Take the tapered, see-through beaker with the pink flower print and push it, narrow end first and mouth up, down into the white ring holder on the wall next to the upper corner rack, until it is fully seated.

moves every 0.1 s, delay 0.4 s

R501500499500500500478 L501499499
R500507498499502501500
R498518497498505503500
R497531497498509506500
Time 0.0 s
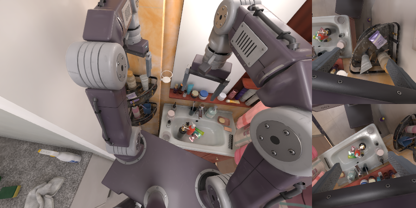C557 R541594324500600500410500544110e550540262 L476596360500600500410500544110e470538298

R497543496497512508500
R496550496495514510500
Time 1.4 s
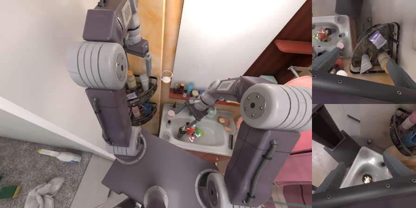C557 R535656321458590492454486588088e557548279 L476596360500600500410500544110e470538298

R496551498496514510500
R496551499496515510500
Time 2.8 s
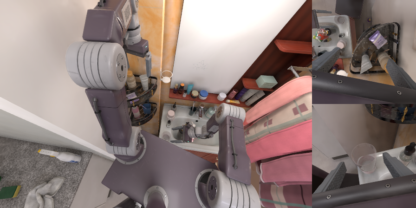C557 R529719319427567512517500599088e578610307 L476596360500600500410500544110e470538297

hold
hold
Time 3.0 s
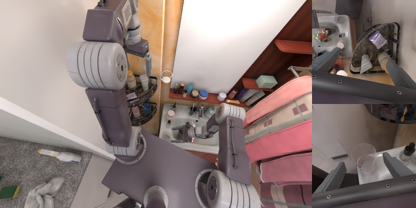C557 R529719320427567513517500599088e578610307 L476596360500600500410500544110e470538298

R493508500
R485517501
R481523501
R481524502
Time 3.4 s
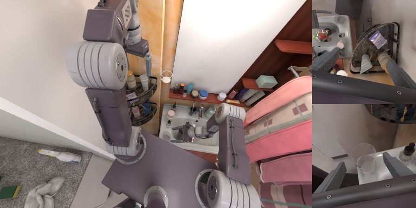C557 R529719320427567513517500599088e577610307 L476596360500600500410500544110e470538298

R484520502
R489513501
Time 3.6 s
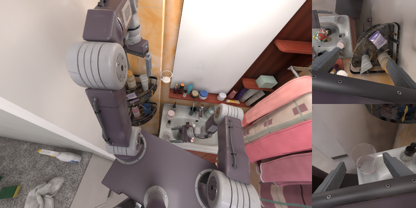C557 R527721320427567512517500599088e576611307 L476596360500600500410500544110e470538298

R495506499
hold
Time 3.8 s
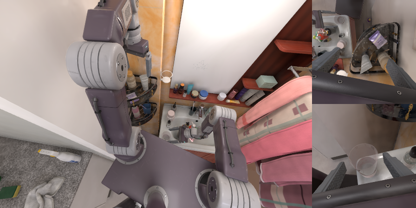C557 R523727320427567512517500599088e573616308 L476596360500600500410500544110e470538298

hold
hold
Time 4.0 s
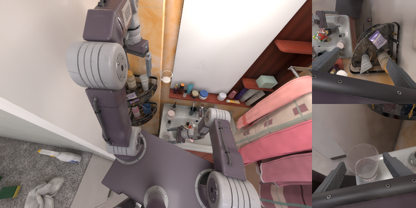C557 R520731321427567512517500599088e569621308 L476596360500600500410500544110e470538297

hold
R500499499500500500495
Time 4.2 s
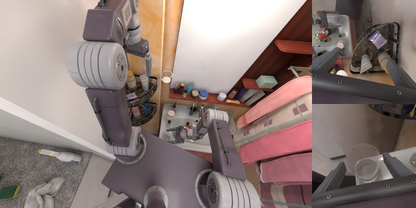C557 R519732321427567512517500599088e568623308 L476596360500600500410500544110e470538298

hold
hold
R500499499501500500495
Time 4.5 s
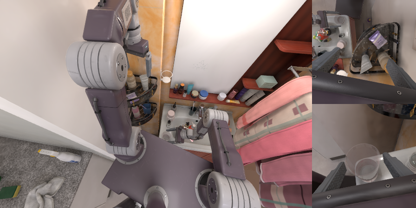C557 R519732321427567513517500599088e568623308 L476596360500600500410500544110e470538298

hold
R500499499500500500495
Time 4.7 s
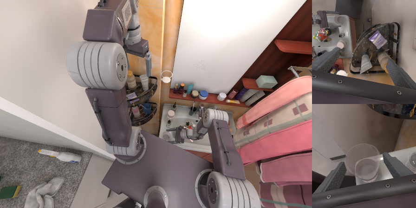C557 R519732321427567512517500599083e568622308 L476596360500600500410500544110e470538298

hold
R500500499500500500495
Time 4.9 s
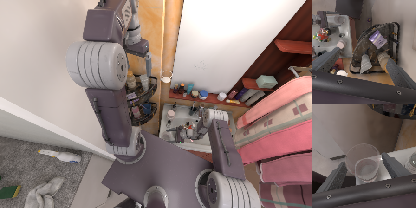C557 R519732321427567513517500599078e568622308 L476596360500600500410500544110e470538298

hold
hold
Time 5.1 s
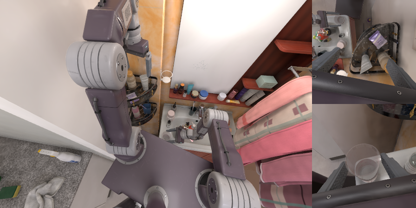C557 R519732321427567513517500599073e568622308 L476596360500600500410500544110e470538298

R500500499500500500495
hold
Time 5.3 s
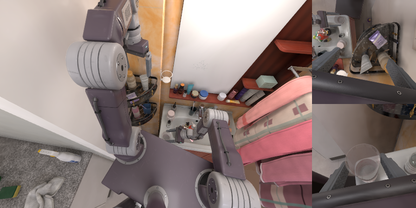C557 R519732321427567513517500599071e568622308 L476596360500600500410500544110e470538298

hold
R500488499500502500505
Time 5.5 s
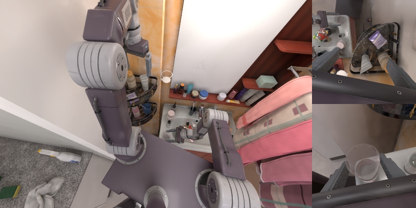C557 R519732321427567513517500599070e568622308 L476596360500600500410500544110e470538298

R500474499500503500500
R500460500500505500500
R500450502500506501500
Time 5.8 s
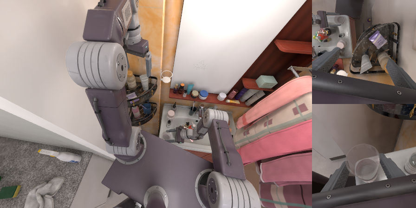C557 R519732321427567513517500599070e568622308 L476596360500600500410500544110e470538298

R500446506500507501500
R501446511500507501500
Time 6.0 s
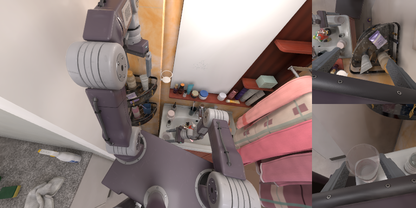C557 R519730321427567514518500598070e568621308 L476596360500600500410500544110e470538298

R502447518500507501500
R503449524500507501500
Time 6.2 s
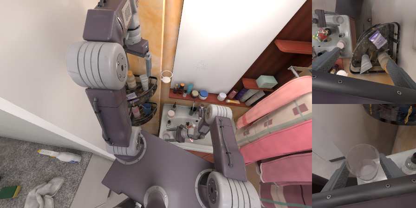C557 R519722321428567516522500598069e568612309 L476596360500600500410500544110e470538297

R503451528500507501500
R503453530500507501500
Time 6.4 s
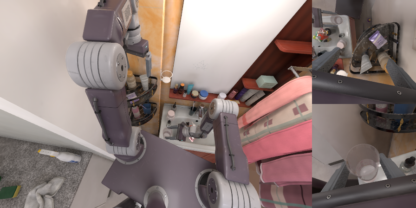C557 R519710323429567520527499596069e568601309 L476596360500600500410500544110e470538297

R504454531500508501500
R504454532501508501500
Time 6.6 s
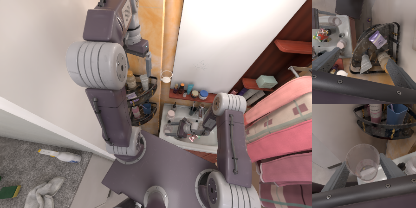C557 R520699327430567524532500595069e567590307 L476596360500600500410500544110e470538298

R504453532501507500500
R504453531501507500500
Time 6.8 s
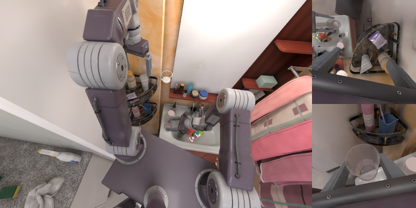C557 R521686334432567528539500592069e565576302 L476596360500600500410500544110e470538298

R504453531501507501500
R504454530500507501500
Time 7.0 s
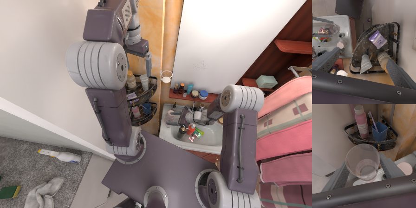C557 R522677341433567532544500590069e563569298 L476596360500600500410500544110e470538298

R504454530500508500500
R504453530500508500500
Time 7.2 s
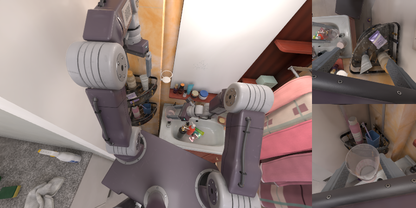C557 R522669347435567535547500588069e562565296 L476596360500600500410500544110e470538298

R504453530501508500500
R505453530501508501500
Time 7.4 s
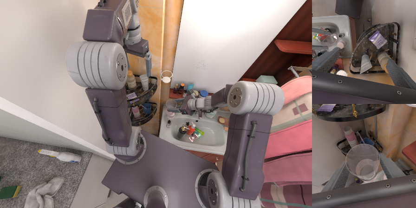C557 R523657355437567539553500585069e561558291 L476596360500600500410500544110e470538298

R505453530501508501500
R505452529500507500500
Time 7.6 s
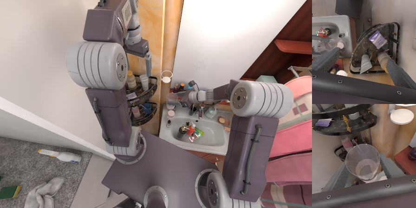C557 R524647362440567543558500582069e559555288 L476596360500600500410500544110e470538298

R504453529500507500500
R504455527501508501500
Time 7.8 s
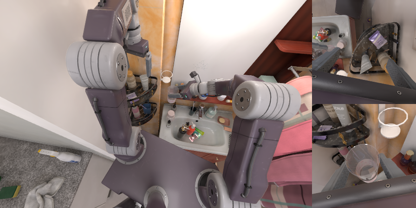C557 R525637369442567546562500578069e559553286 L476596360500600500410500544110e470538298

R504464522501507501500
R503473515
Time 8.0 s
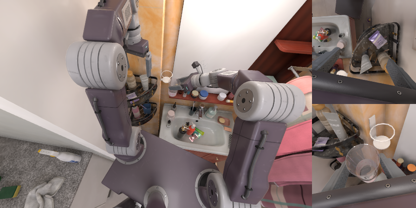C557 R526627375445567549566500575069e558553285 L476596360500600500410500544110e470538298

R501485507501502500500
hold
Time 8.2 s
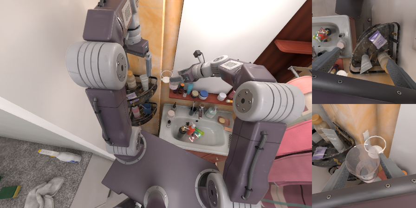C557 R527619380447568551569500573069e557553285 L476596360500600500410500544110e470538298

hold
hold
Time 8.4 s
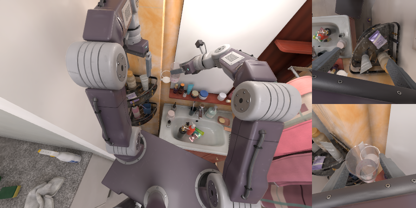C557 R528610386449567554573500568069e557554287 L476596360500600500410500544110e470538297

hold
hold
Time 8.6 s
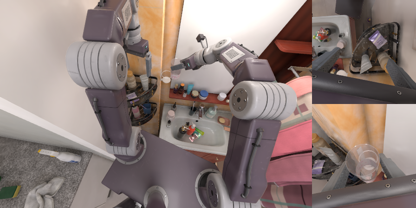C557 R528608388450567555574499568069e557554287 L476596360500600500410500544110e470538297

hold
R501499498
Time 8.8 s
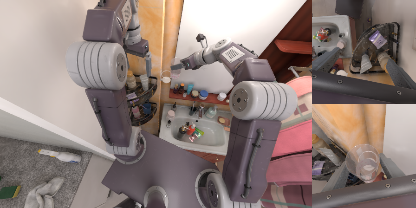C557 R528608388450567555574499567069e557554287 L476596360500600500410500544110e470538297

hold
hold
hold
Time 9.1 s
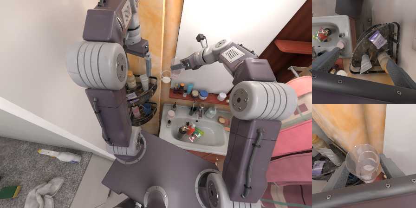C557 R528608388450567555574499568069e557554287 L476596360500600500410500544110e470538298

R495500504
R490502511
R486503518
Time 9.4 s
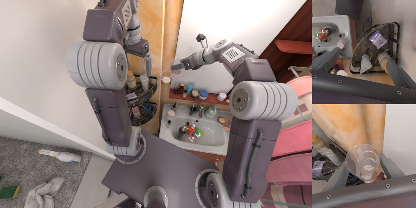C557 R528608387450567555574499568069e557554287 L476596360500600500410500544110e470538297

R484503522
R483505522
R484509520
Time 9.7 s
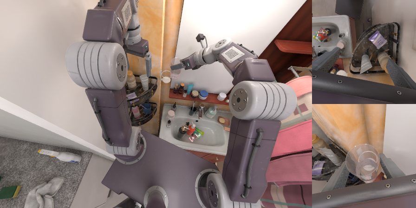C557 R526608389450567555574500568069e556556290 L476596360500600500410500544110e470538298

R490517512
R496524504
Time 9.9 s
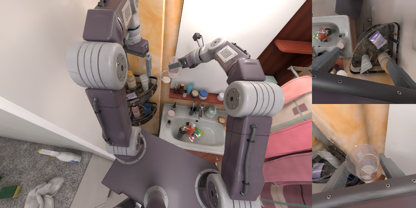C557 R523609394450567555574500568069e555561294 L476596360500600500410500544110e470538298

R500525499
R501524498
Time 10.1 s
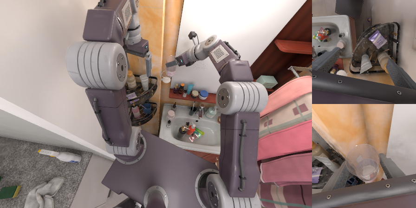C557 R520611398450567554574500568069e553567298 L476596360500600500410500544110e470538297

R502518498
R501512498
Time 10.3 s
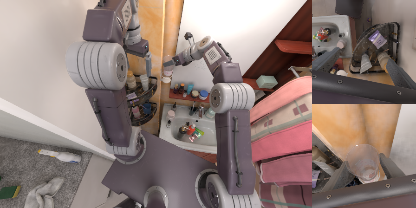C557 R518616401450567555574500568069e553569299 L476596360500600500410500544110e471538297

R500509498
R500508498
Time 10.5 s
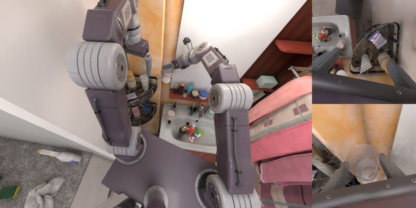C557 R518621401450567555574499568069e553570300 L476596360500600500410500544110e470538297

R501511497499500500500
R502511497
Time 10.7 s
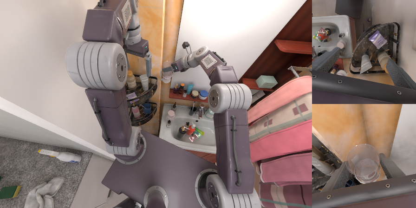C557 R518625401450567555574499568069e552570300 L476596360500600500410500544110e470538297

R502509498
hold
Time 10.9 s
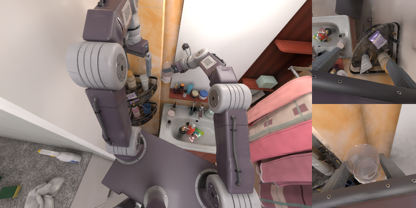C557 R518626402450566556574499568069e553571301 L476596360500600500410500544110e470538297

hold
hold
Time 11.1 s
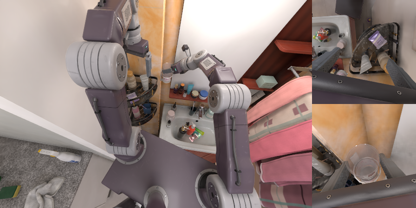C557 R518628402450566556574500567069e553571301 L476596360500600500410500544110e471538298

R502503497
R501499497
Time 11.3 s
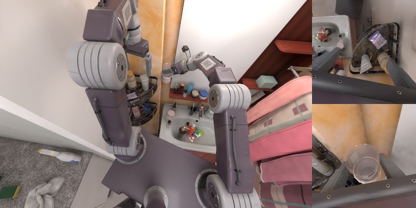C557 R518628402449566556574500567069e553571301 L476596360500600500410500544110e471538298

hold
hold
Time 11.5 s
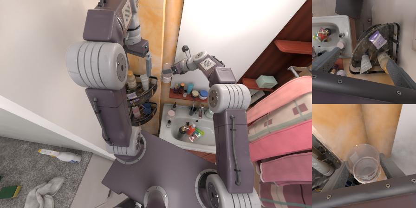C557 R518628402449566556574500567069e553571301 L476596360500600500410500544110e471538298

hold
R501499497500500500518
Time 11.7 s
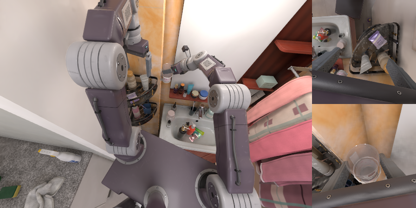C557 R518628401450566556574500567069e553571301 L476596360500600500410500544110e471538297

hold
hold
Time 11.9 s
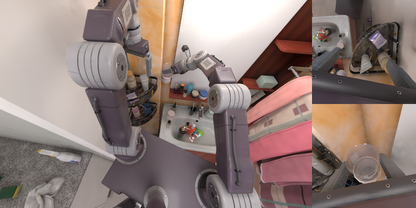C557 R518628401450567555574500567069e553571300 L476596360500600500410500544110e471538297

hold
R501498498
hold
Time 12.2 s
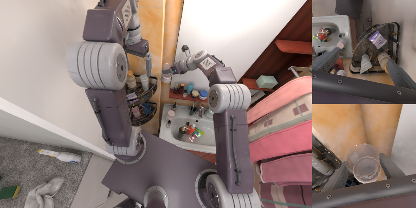C557 R518628401450567555574500567075e553571300 L476596360500600500410500544110e471538297

hold
R508495489
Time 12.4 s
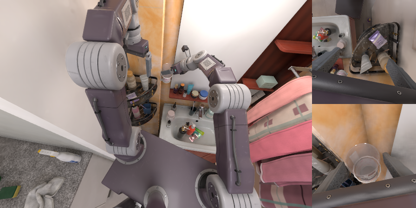C557 R518628401450567555574500567087e552571300 L476596360500600500410500544110e470538297

R516491479
R523488470
